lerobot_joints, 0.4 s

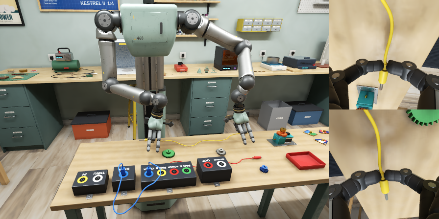R joints 9 5 -49 91 -3 -99 51, 415 -19 46, 6 -21 -98, 100 1 5, 3, tips 0 -13 129, 23 89 139, 0 7 130, -23 91 139. L joints 21 68 -52 94 -58 -35 101, 408 492 47, 7 20 -98, -100 -1 -7, 2, tips 0 12 129, 23 -89 139, 0 -8 131, -23 -90 139. Torso joints 873. Base. Camera 1262 -48 631, -90 11 -43, 12 99 0
{"right_j1.pos": 9.5, "right_j2.pos": 5.1, "right_j3.pos": -48.9, "right_j4.pos": 91.0, "right_j5.pos": -3.2, "right_j6.pos": -99.5, "right_j7.pos": 50.5, "right_grip.pos": 2, "right_thumb_x.pos": 0.0, "right_thumb_y.pos": -13.1, "right_thumb_z.pos": 128.7, "right_index_x.pos": 23.0, "right_index_y.pos": 89.4, "right_index_z.pos": 138.8, "right_middle_x.pos": 0.0, "right_middle_y.pos": 7.3, "right_middle_z.pos": 130.4, "right_ring_x.pos": -23.0, "right_ring_y.pos": 90.7, "right_ring_z.pos": 138.8, "left_j1.pos": 20.5, "left_j2.pos": 67.5, "left_j3.pos": -52.3, "left_j4.pos": 93.7, "left_j5.pos": -58.2, "left_j6.pos": -35.0, "left_j7.pos": 101.4, "left_grip.pos": 2, "left_thumb_x.pos": 0.0, "left_thumb_y.pos": 12.2, "left_thumb_z.pos": 129.0, "left_index_x.pos": 23.0, "left_index_y.pos": -89.2, "left_index_z.pos": 139.0, "left_middle_x.pos": 0.0, "left_middle_y.pos": -7.9, "left_middle_z.pos": 130.6, "left_ring_x.pos": -23.0, "left_ring_y.pos": -90.4, "left_ring_z.pos": 139.0, "t1.pos": 872.7, "forward.pos": 0.0, "left.pos": 0.0, "turn_left.pos": 0.0}

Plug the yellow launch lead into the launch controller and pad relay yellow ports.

{"right_j1.pos": 8.0, "right_j2.pos": 10.0, "right_j3.pos": -50.0, "right_j4.pos": 103.1, "right_j5.pos": -0.2, "right_j6.pos": -99.8, "right_j7.pos": 55.5, "right_grip.pos": 0, "right_thumb_x.pos": 0.0, "right_thumb_y.pos": -9.6, "right_thumb_z.pos": 127.2, "right_index_x.pos": 23.0, "right_index_y.pos": 83.2, "right_index_z.pos": 142.4, "right_middle_x.pos": 0.0, "right_middle_y.pos": 1.2, "right_middle_z.pos": 127.5, "right_ring_x.pos": -23.0, "right_ring_y.pos": 91.7, "right_ring_z.pos": 137.8, "left_j1.pos": 16.6, "left_j2.pos": 77.3, "left_j3.pos": -48.4, "left_j4.pos": 104.8, "left_j5.pos": -52.9, "left_j6.pos": -28.6, "left_j7.pos": 107.3, "left_grip.pos": 0, "left_thumb_x.pos": 0.0, "left_thumb_y.pos": 8.7, "left_thumb_z.pos": 126.9, "left_index_x.pos": 23.0, "left_index_y.pos": -83.1, "left_index_z.pos": 142.6, "left_middle_x.pos": 0.0, "left_middle_y.pos": -2.4, "left_middle_z.pos": 127.6, "left_ring_x.pos": -23.0, "left_ring_y.pos": -92.0, "left_ring_z.pos": 138.0, "t1.pos": 872.8, "forward.pos": 0.0, "left.pos": 0.1, "turn_left.pos": 0.0}
